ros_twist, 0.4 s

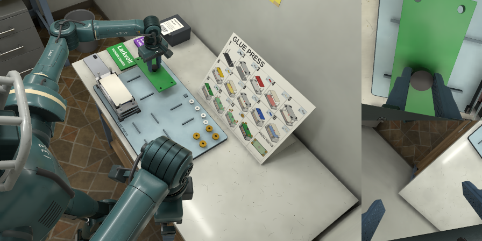R 405 -102 437, 0 0 -100, 0 100 0, 110. L 388 594 104, 1 0 -100, -87 -50 -1, 29. Base. Camera 393 -297 1054, 7 54 -84, 100 -8 4

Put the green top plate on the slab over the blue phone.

right_twist: {linear: {x: 0.000, y: 0.000, z: 0.000}, angular: {x: 0.00, y: 0.00, z: 0.00}}
right_gripper: {position: 0.110}
left_twist: {linear: {x: -0.194, y: -0.111, z: 0.085}, angular: {x: 0.00, y: 0.00, z: 0.00}}
left_gripper: {position: 0.023}
cmd_vel: {linear: {x: 0.000, y: 0.000}, angular: {z: 0.000}}
